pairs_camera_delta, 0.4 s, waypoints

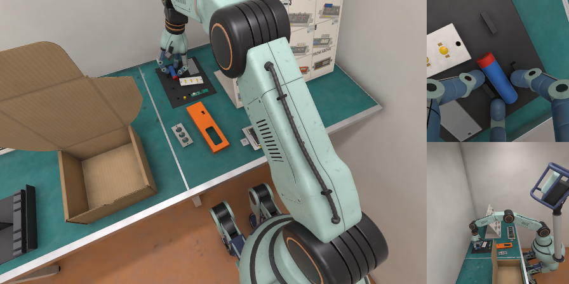R -147 -273 727, -19 52 83, -79 -58 18, 34, tips 0 -25 147, 22 13 147, -22 13 147. Base. Head -25 63. Camera 547, 0 -45 -89

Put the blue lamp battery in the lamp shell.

position x=+0 y=+1 z=+2 grip=-11 thumb thumb_x=+0 thumb_y=+5 thumb_z=+0 index index_x=-5 index_y=-3 index_z=+0 middle middle_x=+4 middle_y=-3 middle_z=+0 | base forward=+0 left=+0 turn_left=+0.0
